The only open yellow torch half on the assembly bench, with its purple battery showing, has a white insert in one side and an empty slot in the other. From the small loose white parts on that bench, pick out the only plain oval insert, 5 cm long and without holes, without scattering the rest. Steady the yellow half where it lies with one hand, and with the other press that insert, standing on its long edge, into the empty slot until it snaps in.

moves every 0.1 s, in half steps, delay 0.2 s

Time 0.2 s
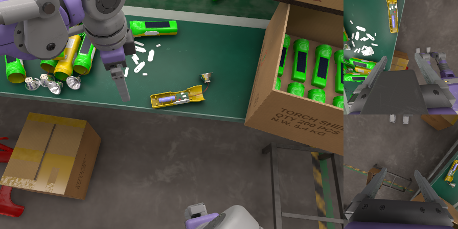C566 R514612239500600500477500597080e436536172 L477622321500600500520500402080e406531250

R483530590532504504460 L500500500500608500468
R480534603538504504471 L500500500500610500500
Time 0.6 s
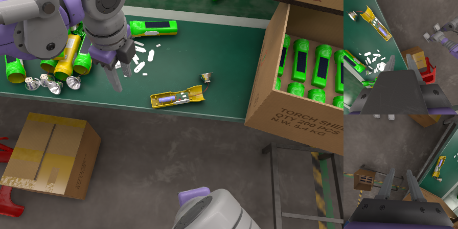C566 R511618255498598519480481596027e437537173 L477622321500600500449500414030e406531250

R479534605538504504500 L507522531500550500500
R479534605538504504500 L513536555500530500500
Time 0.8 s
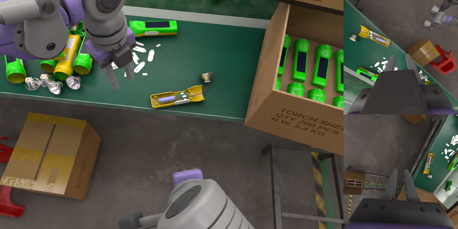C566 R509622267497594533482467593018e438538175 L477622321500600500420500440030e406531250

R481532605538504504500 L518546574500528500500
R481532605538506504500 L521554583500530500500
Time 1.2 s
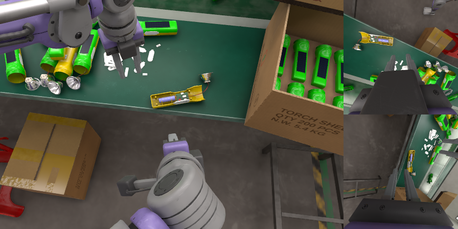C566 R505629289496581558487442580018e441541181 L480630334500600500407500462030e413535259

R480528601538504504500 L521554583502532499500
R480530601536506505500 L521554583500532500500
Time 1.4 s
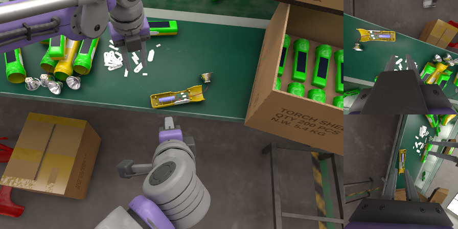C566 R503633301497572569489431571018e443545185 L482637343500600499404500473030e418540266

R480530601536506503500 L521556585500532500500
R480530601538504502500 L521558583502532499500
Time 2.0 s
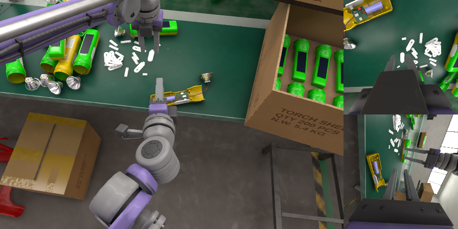C566 R497642334499537593495407537018e450562203 L489655369499600500400499509030e430561288

R491508529 L504514514502506499500
R499500502
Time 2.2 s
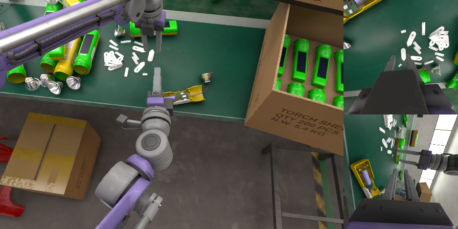C566 R495645344500524597497403524018e451572211 L490660374500600499401500516030e431568293

hold
hold
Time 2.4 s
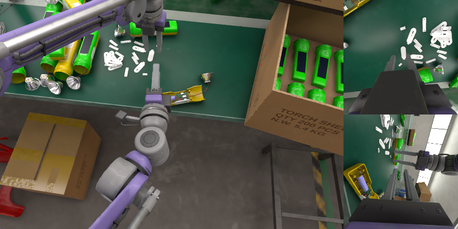C566 R494646346501522598497402522018e451576213 L490661375500600500402500518030e432570294

L501504502500500500497
R500500500 L496514501
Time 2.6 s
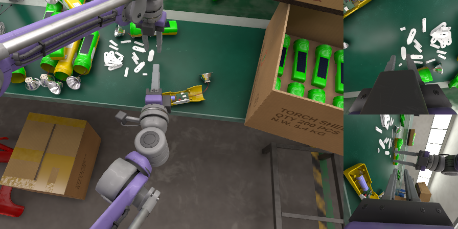C566 R494646346501522598497402522018e451576213 L490661375500600500402500518030e432570294

L492526500500498500500
L488532503
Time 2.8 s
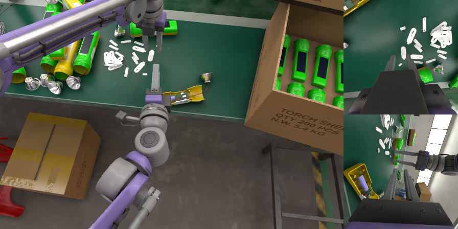C566 R494646346501522598497402522018e451576213 L490662375500600500402500518030e432570294

L491532505500498500500
L494526502500498500500
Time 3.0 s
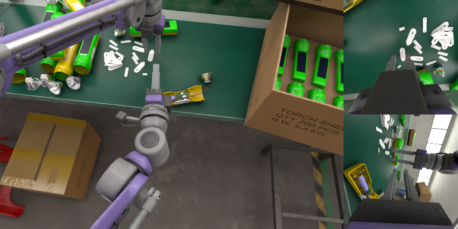C566 R494646346501522598497402522018e451576213 L489665375500600500402500517027e432571295

L498518501
L500514500
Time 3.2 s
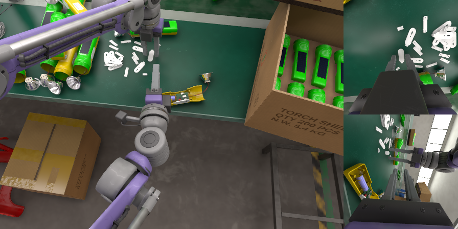C566 R494646346501522598497403522018e451576213 L488668376500600500401500517027e432572295

L500512500
hold
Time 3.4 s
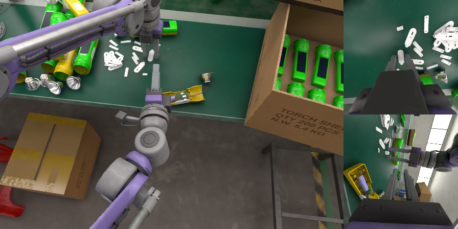C566 R494646346500522598497403522018e451576213 L488670376500600500401500516027e432573296

hold
hold
hold
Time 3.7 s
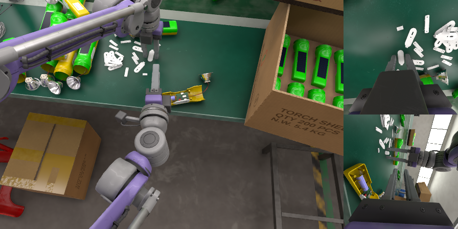C566 R494646346500522598497402522018e451576213 L488671376500600500401500516027e432573296

L500504500500500500493
hold
L500504500500500500493
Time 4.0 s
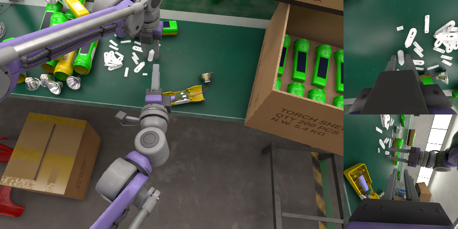C566 R494646346500522598497402522018e451576213 L488671376500600500401500516027e432573296

L500504500500500500493
hold
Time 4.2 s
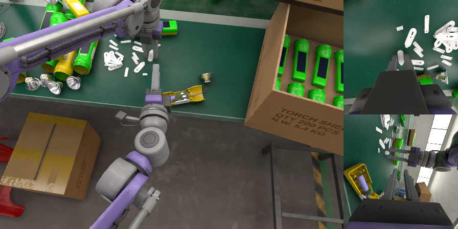C566 R494646346501522598497402522018e451576213 L488671376500600500401500516018e432573296

L502504499500500500494
hold
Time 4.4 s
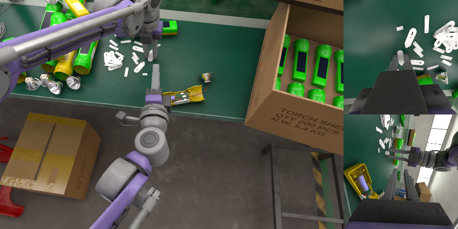C566 R494646346501522598497402522018e451576213 L488671376500600500401500516016e432573296

L502504499500500500494
R501502502502500501500 L502500499
R497504518507502502500 L502482499
R493510535513502501500 L502458499
R490514555521502501500 L507434494500502500500
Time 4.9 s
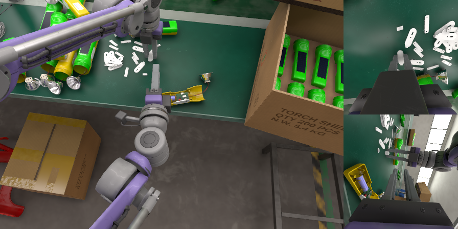C566 R494646346500521598498402521018e451577213 L488671376500600500401500516016e432573296

R489518565526504503500 L513422488500504500500
R489516557522504504500 L517432485500504500500
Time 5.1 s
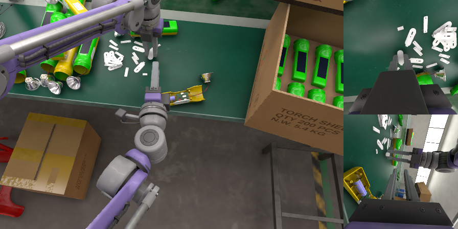C566 R494647350501517599498401517018e451580216 L488666376500600500401500516016e432571295

R491514542517502502500 L513448488500496500500
R496508522 L508472492500458500500
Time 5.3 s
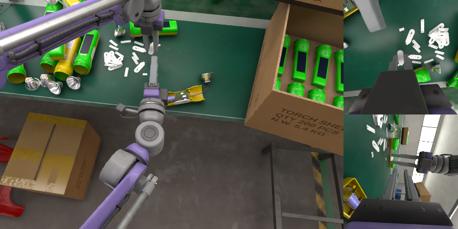C566 R492649357502508600499400508018e450590220 L490658374500600500402500518016e431568293

L501492498500414500500
L500500500500394500500
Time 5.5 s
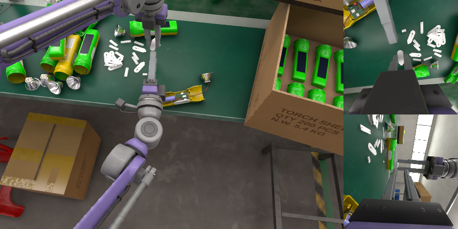C566 R491650362503501600500400501018e449597223 L491652373500600500401500517016e431566291

L500500500500390500500
L500500500500390500500
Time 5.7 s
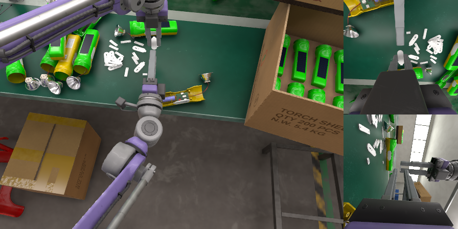C566 R491650363503500600500400500018e449598223 L492651372500600500401500486016e431565291

L500500500500390500500
L500500500500390500500
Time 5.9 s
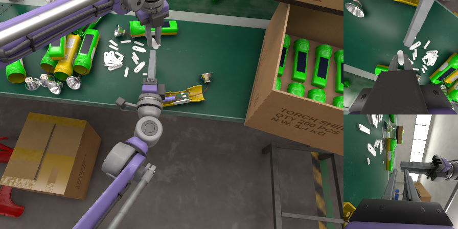C566 R491650363503500600500400500018e449598223 L492651372500600500415500448016e431565291

L500500500500390500500
L500500500500390500500
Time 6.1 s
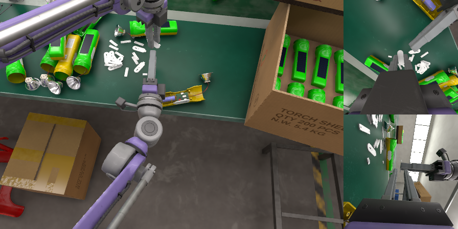C566 R491650362503500600500400500018e449598223 L492651372500600500442500418016e431565291

L500500500500388500500
L500500500500388500500
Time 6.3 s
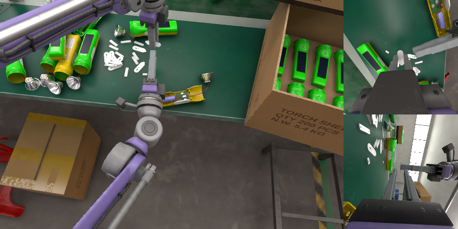C566 R491650362503500600500400500018e449598223 L492651372500600500480500402016e431565291

L500500500500390500500
L500500500500390500500
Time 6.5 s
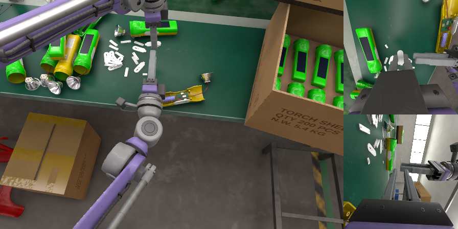C566 R491650362503500600500400500018e449598223 L492651372500600500521500402016e431565291

L500500500500390500500
L500502500499390498500
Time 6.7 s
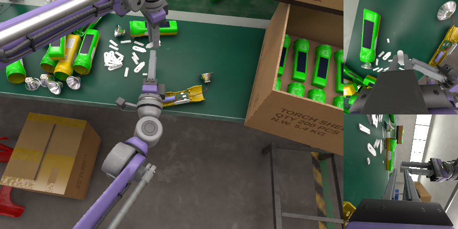C566 R491650362503500600500400500018e449598223 L492651372500600500559500419016e431565291

L500502500499396498500
L498500501500434500500
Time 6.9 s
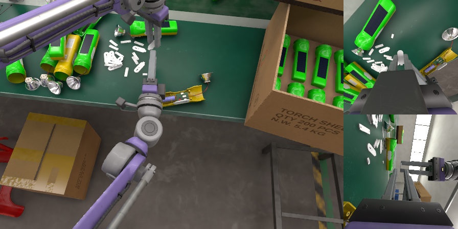C566 R491650362503500600500400500018e449598223 L492651372500600500586500449016e431565291

hold
hold
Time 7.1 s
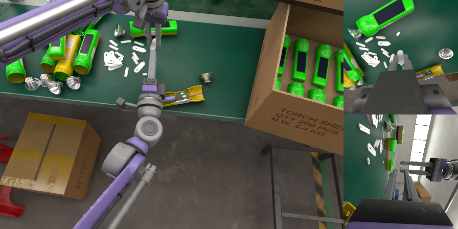C566 R491650362503500600500400500018e449598223 L492651372500600500599500487016e431565291

hold
R500500506 L500500500500500500490
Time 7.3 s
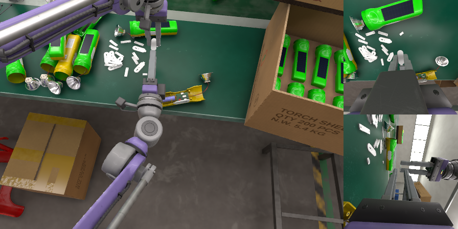C566 R491650362503500600500400500018e449598223 L492651372500600500600500497016e431565291

R499500513
R499500519
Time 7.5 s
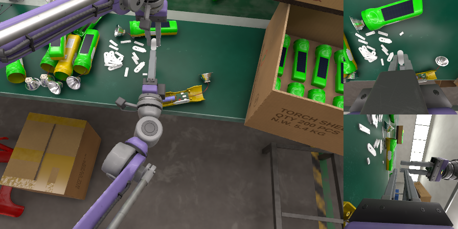C566 R491650363503500600500400500018e449598223 L492651372500600500600500497016e431565291

R500502523502502499500
R499502521
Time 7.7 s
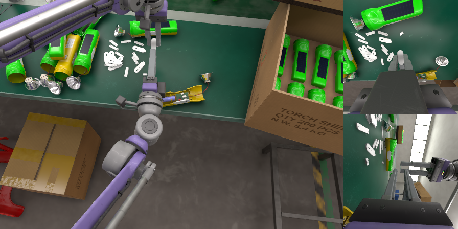C566 R491650364503500600500400500018e449599224 L492651372500600500600500497016e431565291

R498500515
hold
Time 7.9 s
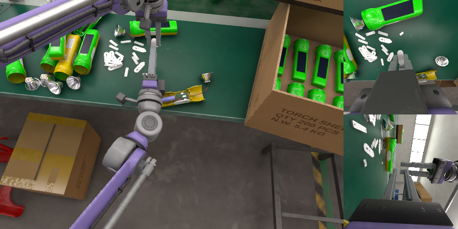C566 R491651367504499600500400499018e448602224 L492651372500600500600500497016e431565291

R501500502
R500500500500500500482
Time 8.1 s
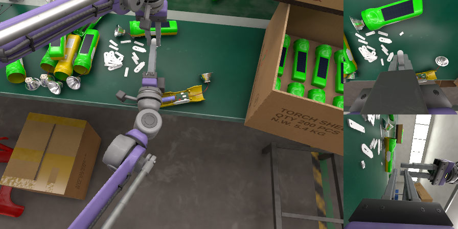C566 R491650368504499600500400499018e448604225 L492651372500600500600500497016e431565291

R500500500
hold
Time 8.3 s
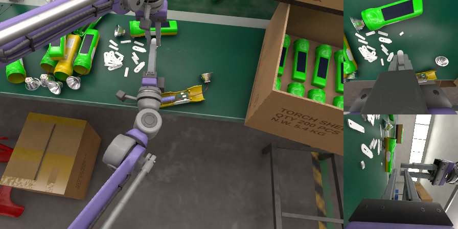C566 R491650368504499600500400499018e448604225 L492651372500600500600500497016e431565291

hold
L500500500500500500510
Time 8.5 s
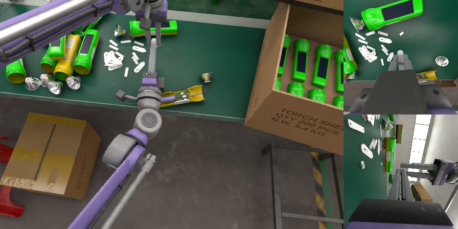C566 R491651368504499600500400499002e448604225 L492651372500600500600500497016e431565291

L500500500500500500509
hold
hold
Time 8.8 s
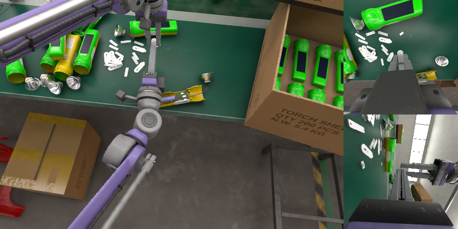C566 R491651368504499600500400499001e448604225 L492651372500600500600500497016e431565291

R500500500500500508500
R500500500502500545500
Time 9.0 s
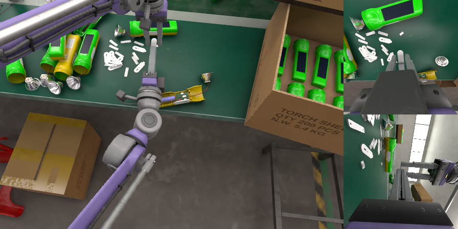C566 R491650368504499600500400499001e448604225 L492651372500600500600500497025e431565291

R500500500502498582500
R500500500503498601500
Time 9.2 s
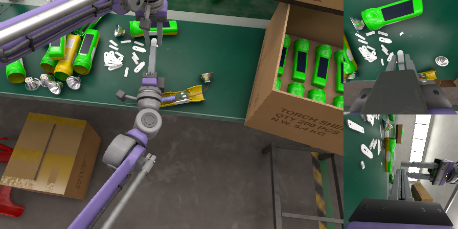C566 R491650368504499600502400499001e448604225 L492651372500600500600500497025e431565291

R502500499504500605500 L501500498
R500500500504500605500
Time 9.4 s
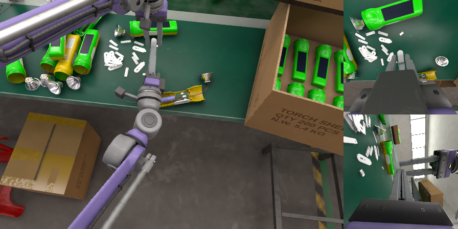C566 R491650368503500600531405498001e448604225 L492651372500600500600500497025e431565291

R500500500504500605500 L499500498500500500491
R501500502502500605500
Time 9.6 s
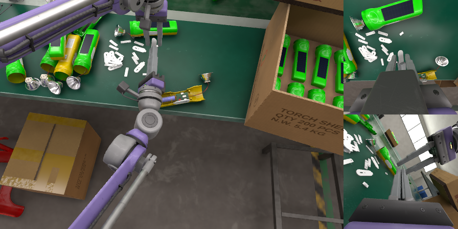C566 R491650368504499600565424497001e448604225 L492651372500600500600500497025e431565291

R500500500502498597500
R500500500502500562500
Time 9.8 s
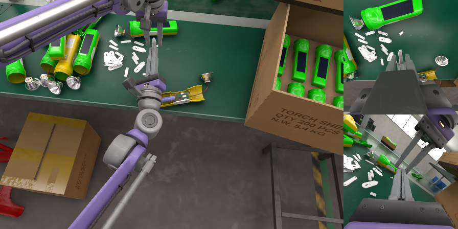C566 R491650368504499600589455496001e448604225 L492651372500600500600500497021e431565291

hold
hold
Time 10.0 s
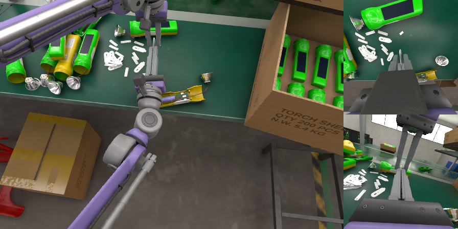C566 R491650368503500600599490497001e448604225 L492651372500600500600500497016e431565291

R500500500500500500500 L500500500498500501484
hold
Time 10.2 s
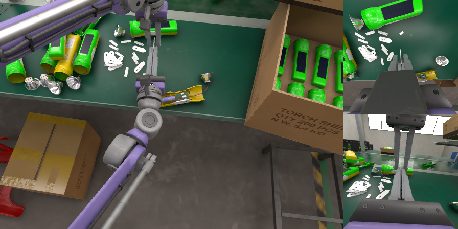C566 R491650368504499600600500496001e448604225 L492651372500600500600500497016e431565291

hold
hold
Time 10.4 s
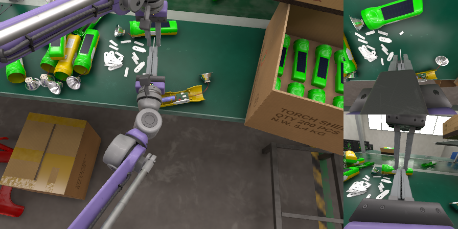C566 R491650368504499600600500496001e448604225 L492651372500600500600500497016e431565291

R500500500500500500512
hold
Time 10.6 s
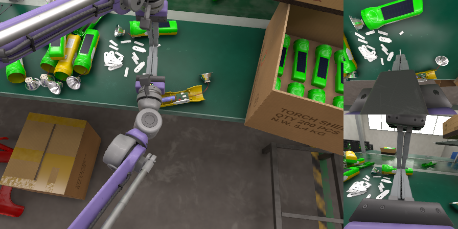C566 R491651368504499600600500496001e448604225 L492651372500600499600500497002e431565291

hold
hold
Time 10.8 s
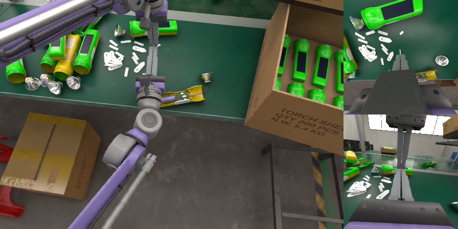C566 R491650368504499600600500496003e448604225 L492651372500600499600500497001e431565291

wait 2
R499502480496502501500 L502500531
R498506455490506501500 L503498555500506500500
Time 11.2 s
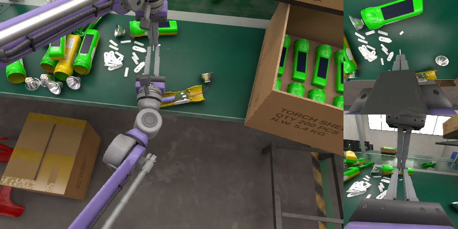C566 R491651368504499600600500496013e448604225 L492651372500600499600500497001e431565291

R498512432482512503500 L500500544500546500500
R493512415476516504487 L500500515502588499500
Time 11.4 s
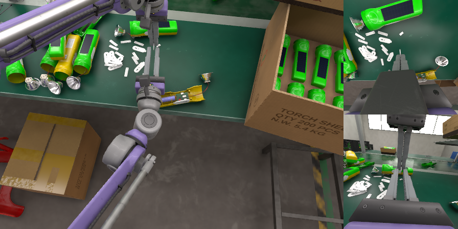C566 R491651367504500600600501496013e448602225 L492651374500600499600500497001e431568293

R493510405472516505500 L500498500501606498500
R493512405471518506500 L499498498499610498500
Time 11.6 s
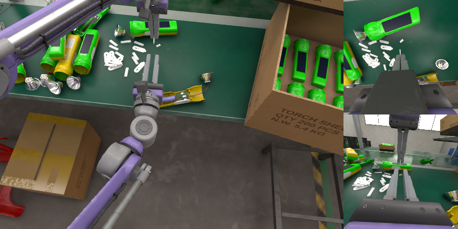C566 R491652360509507599600501491013e448592222 L492651380500600499598500483001e432573296

R496516408471518506500 L500502500500610500500
R495516412471518506500 L501502498502604499500
